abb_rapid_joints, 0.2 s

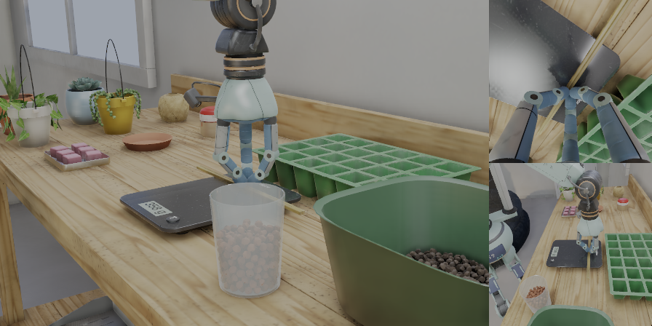R joints -33 40 73 -6 58 -9, 494 326 34, 0 0 -100, 71 70 0, 0, tips 0 -11 145, 6 3 146, -5 3 146. Torso joints 231. Camera 673 -503 289, -21 94 -26, 98 21 -3
MoveAbsJ [-32.7,40.3,73.0,-6.2,58.4,-9.2], vmax, fine, tool0;
g_MoveTo 0.0;
Set_thumb [0.0,-10.6,145.4];
Set_index [6.2,3.5,146.2];
Set_middle [-5.3,3.4,146.3];
Set_torso [231.3];

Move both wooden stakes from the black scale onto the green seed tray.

MoveAbsJ [-32.7,40.4,73.1,-6.2,58.3,-9.3], vmax, fine, tool0;
Set_thumb [0.0,-2.7,141.5];
Set_index [-6.7,-3.5,137.2];
Set_middle [7.7,-4.5,137.3];
